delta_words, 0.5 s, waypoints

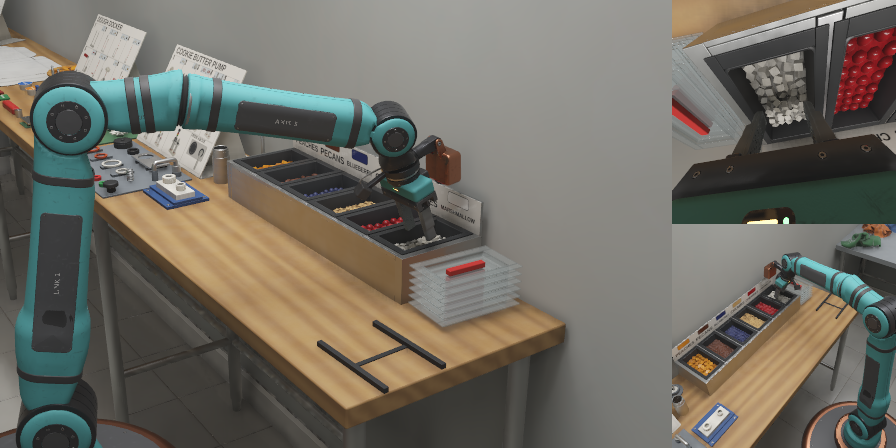R 157 671 1607, 28 94 19, -56 0 83, 53. Camera 782, 0 38 92, 100 1 0

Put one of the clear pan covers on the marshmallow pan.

R right 29 up 50 near 71 tipaway 0 close 23
